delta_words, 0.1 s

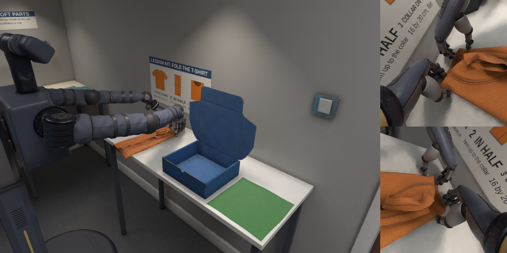R -71 713 1365, 0 100 5, 4 -6 100, 38, tips 15 20 124, 21 73 125, 4 73 125, -13 74 121, -28 75 109. L -143 713 1449, 6 100 0, -100 6 -6, 37, tips 15 -21 124, 21 -73 125, 4 -73 125, -13 -74 122, -28 -75 109. Base. Camera 1549, 1 44 90, 100 -1 0

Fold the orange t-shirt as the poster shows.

R down 6 near 1 tipaway 0 close 1t500501500i500500500m500500500r500500500l500500500 L right 1 down 6 away 1 tipaway 0 close 1t500500500i500500500m500500500r500500500l500501500 B500500500
